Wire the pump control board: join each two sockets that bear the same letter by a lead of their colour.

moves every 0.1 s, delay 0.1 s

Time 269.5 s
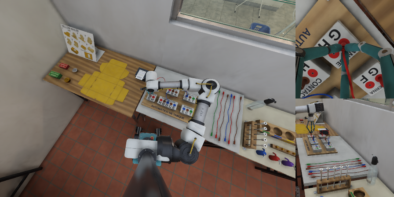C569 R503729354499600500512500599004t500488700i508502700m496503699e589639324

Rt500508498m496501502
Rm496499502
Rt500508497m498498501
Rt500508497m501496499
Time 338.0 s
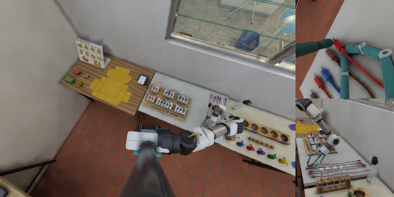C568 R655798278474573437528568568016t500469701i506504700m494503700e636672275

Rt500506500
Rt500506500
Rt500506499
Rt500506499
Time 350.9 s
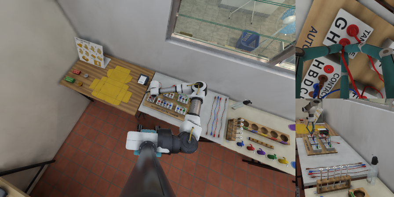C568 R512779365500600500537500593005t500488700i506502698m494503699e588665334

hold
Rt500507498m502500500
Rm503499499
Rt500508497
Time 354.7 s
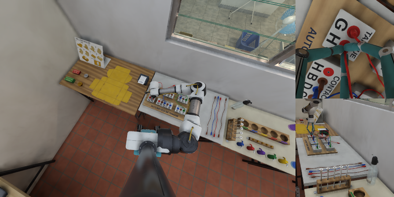C568 R512782365500600500537500593004t500493700i508500699m491505701e588666335

hold
Rt500497499i503502499m497502499
hold
R499500499
Rt500497499i505502501m496502501
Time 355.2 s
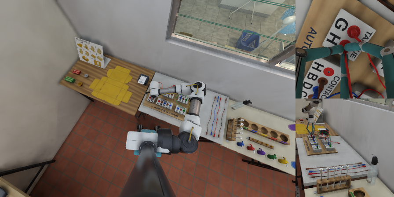C568 R512782365500600500537500593008t500491699i510501698m489506700e588666334

Rt500496500m498501501
Rt500495500i503502501
Rt500495500i501503501m500500499
Rt500495500i500503501
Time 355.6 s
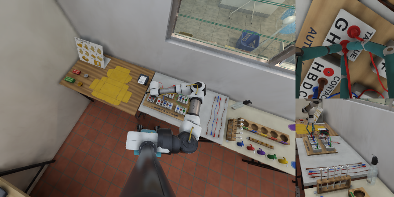C568 R512782365500600500537500593016t500486699i513503698m486507701e587666334

Rt500495500i500503501
Rt500495501
Rt500494501
Rt500495501
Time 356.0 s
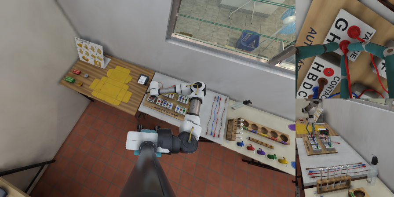C568 R512782365500600500537500593020t500480699i512506699m487507700e587666334

Rt500496500
Rt500496500
R499492499t500496500
R499480499t500495500
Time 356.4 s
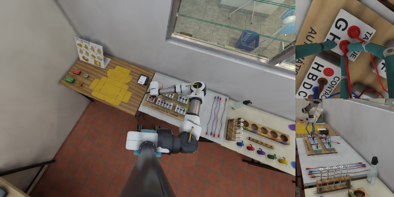C568 R512782365500600500537500593024t500473700i512506699m487507700e587666334

R499464499t500495500e508478499
R499449499t500495500e509468499
R499438498t500495500i501501500
R498431499t500495500
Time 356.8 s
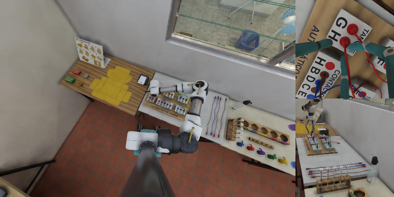C569 R512773365500600500537499593029t500467700i513507699m487507700e589661334

R499427499t500495499
R499426499e508459494
R499428499t500498500e507459493
R498432499e507462492
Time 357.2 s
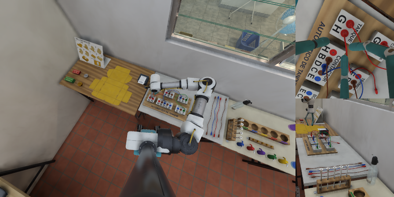C568 R512750365500600501537499593034t500461699i514508699m487507700e593647333

R498446498e505471493
R498466498
hold
hold
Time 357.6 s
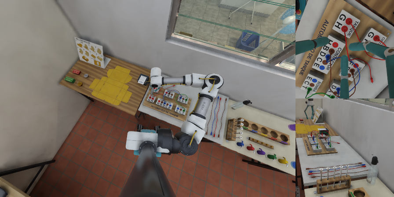C568 R512732365500600501537499593034t500460700i514508699m487507700e594636331

hold
hold
R499501499e504514500
R499508499e508538500
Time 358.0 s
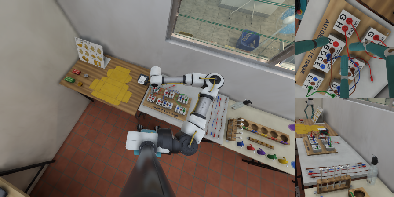C568 R512731365500600500537500593034t500460700i514508699m487507700e594636331

R499517499e510563500
R500526499e509578499
R500528499e507581499
R499527499e504577498
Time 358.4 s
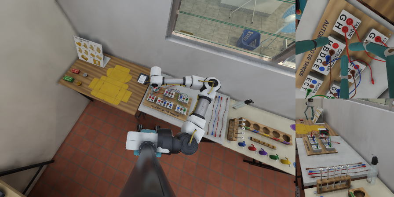C568 R512731364500600500537500593034t500460700i514508699m487507700e596645331

R499520499e502568497
Re500551497
hold
hold
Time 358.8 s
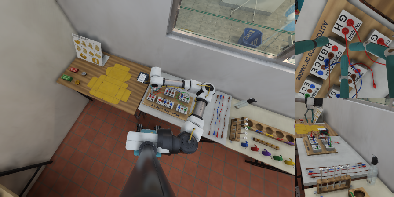C569 R512731364500600500537500593034t500460700i514508699m487507700e596661330

hold
hold
R509499507500497500500
R521499515500492500500
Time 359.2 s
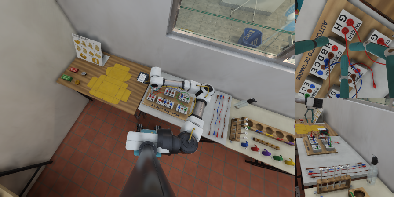C568 R512731364500600500537500593034t500460700i514508699m487507700e596664330

R534498524500482500500
R543498530499471500500
R547498533499463500500
R549498535499460500500
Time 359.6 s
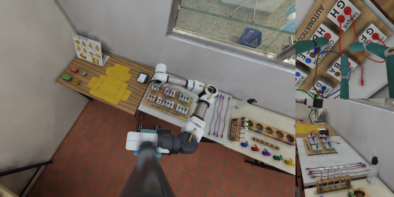C568 R523731372500600500516500599034t500460700i514508699m487507700e601663327

R550498535500458500500
R550498536500458500500
R550499535500458499500
R549500535500458499500
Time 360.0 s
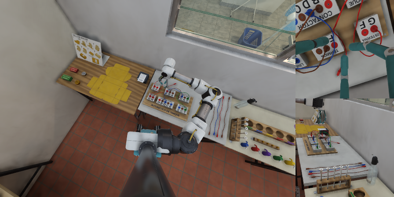C568 R539731384500600499470501595034t500460700i514508699m487507700e606662323

R549502535500457499500e505496496
R549505535500457499500e501497500
R548511534500457499500e499500501
R546517533500457499500e496504503
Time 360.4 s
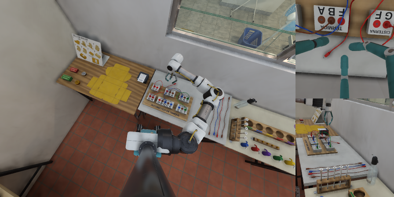C568 R556732396501600498429502570034t500460700i514508699m487507700e608661322

R543525531500458499500e494509503
R539532528500458499500e491513505
R534541523501458499500e491517505
R528547519501457499500e489519506
